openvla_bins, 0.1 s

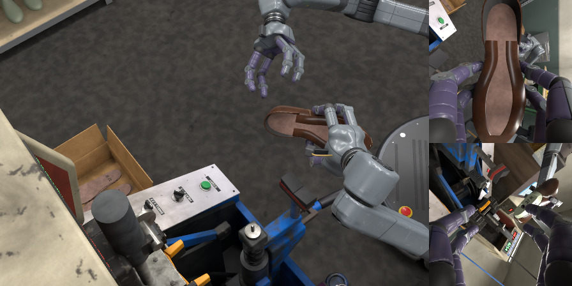R 157 -162 1509, -6 91 -42, 66 -28 -70, 95, tips 22 -57 176, 22 57 176, -22 57 176, -22 -57 176. L 251 -33 1314, -18 -38 91, 14 -92 -36, 61, tips 23 41 175, 22 -39 176, -22 -42 175, -22 40 175. Camera 2130, -8 -55 -83

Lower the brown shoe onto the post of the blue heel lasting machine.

121 137 137 139 121 134 160 128 128 128 128 128 128 128 128 128 128 128 128 121 133 129 117 129 118 79 128 128 128 128 128 128 128 128 128 128 128 128
